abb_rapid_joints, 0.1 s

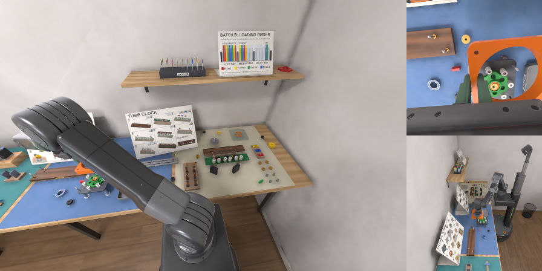R joints -61 57 51 0 72 61, 441 546 150, 0 0 -100, -1 -100 0, 10. Torso joints 495. Base. Head -9 41. Camera -85 -9 723, 74 -11 -66, -15 -99 0
MoveAbsJ [-60.8,56.6,51.0,-0.4,72.3,61.4], vmax, fine, tool0;
g_MoveTo 9.9;
Set_torso [495.3];
Set_base [0.0,0.0,0.0];
Set_head [-8.5,41.4];

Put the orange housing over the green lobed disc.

MoveAbsJ [-63.7,55.3,53.8,-0.3,71.1,64.2], vmax, fine, tool0;
g_MoveTo 0.2;
Set_base [0.0,-0.2,0.0];
